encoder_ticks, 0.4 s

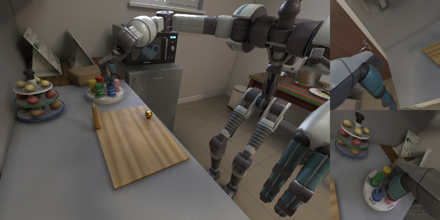R joints 111 68 -95 101 52 -86 97, 723 -518 942, -5 2 -100, 49 -87 -4, 0, tips 21 48 153, 30 62 154, 6 63 153. L joints 82 60 -42 115 56 -86 42, 718 320 1079, 0 0 -100, -100 0 0, 119, tips 22 14 152, 30 -130 154, 6 -130 154. Torso joints 454. Base. Camera 1030 312 1311, -56 -63 -53, -78 61 10
3313,2824,963,3199,2638,1066,3155,0,21,48,153,30,62,154,6,63,153,2981,2729,1568,3359,2686,1071,2531,119,22,14,152,30,-130,154,6,-130,154,454,0,0,2048

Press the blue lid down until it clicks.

3322,2887,977,3251,2642,1086,3059,0,21,52,152,30,62,154,6,63,154,2983,2733,1571,3365,2688,1068,2533,119,22,14,152,30,-130,154,6,-130,154,454,0,0,2048
